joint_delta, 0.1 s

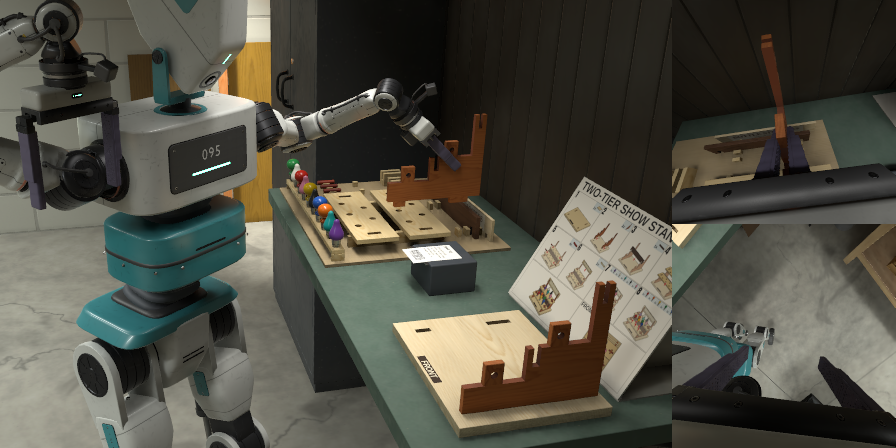R joints 27 119 29 122 149 -115 48, 180 -320 371, 0 0 -100, 0 -100 0, 128. L joints 126 124 -100 120 50 -86 41, 301 690 195, 43 56 -71, 79 -62 -2, 12. Torso joints 391. Base. Camera 1194 -1008 786, -55 75 -37, 80 60 2

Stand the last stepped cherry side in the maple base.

R500500500499500499500500 L496441460547484471598488 B500500500
